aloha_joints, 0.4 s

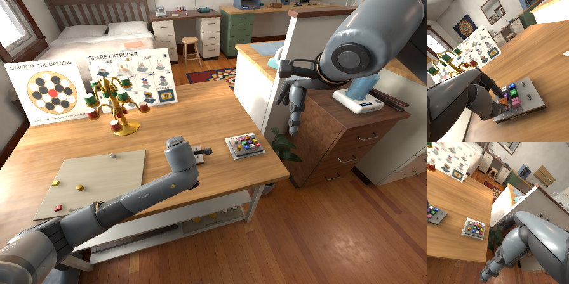R joints 59 70 -25 118 -110 97 -129, 494 -154 1142, 0 0 -100, 100 0 0, 96, tips 17 -13 122, 29 106 124, 6 107 125, -18 107 121. L joints 23 38 -49 111 -6 -87 85, 574 163 861, 20 6 -98, -87 -45 -21, 3, tips 17 -32 123, 25 -59 125, 6 -44 72, -13 -40 64. Torso joints 648. Camera 131 5 1404, 69 5 -72, 7 -100 0
[0.408, 0.668, -0.863, 1.936, -0.112, -1.524, 1.492, 0.03, 0.017, -0.032, 0.123, 0.025, -0.059, 0.125, 0.006, -0.044, 0.072, -0.013, -0.040, 0.064, 1.023, 1.230, -0.428, 2.064, -1.919, 1.692, -2.251, 1.00, 0.017, -0.013, 0.122, 0.029, 0.106, 0.124, 0.006, 0.107, 0.125, -0.018, 0.107, 0.121, 0.648]

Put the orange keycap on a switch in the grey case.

[0.399, 0.669, -0.864, 1.931, -0.118, -1.511, 1.497, 0.00, 0.017, -0.035, 0.123, 0.025, -0.056, 0.124, 0.006, -0.044, 0.072, -0.013, -0.040, 0.065, 1.023, 1.230, -0.427, 2.063, -1.918, 1.692, -2.251, 1.00, 0.017, -0.013, 0.122, 0.029, 0.106, 0.124, 0.006, 0.107, 0.125, -0.018, 0.107, 0.121, 0.648]
